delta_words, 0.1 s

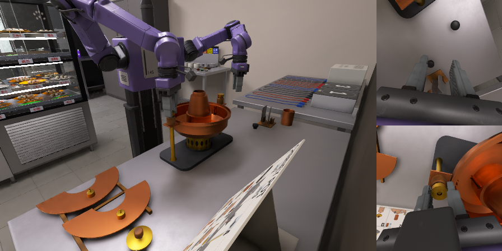R -67 239 645, 0 100 0, 35 0 94, 29. L 238 234 954, 0 100 0, -8 0 100, 40. Base. Camera 455, -1 41 91, 100 2 0

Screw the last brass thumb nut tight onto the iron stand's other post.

R right 0 cw 24 close 12 L right 0 B500500500
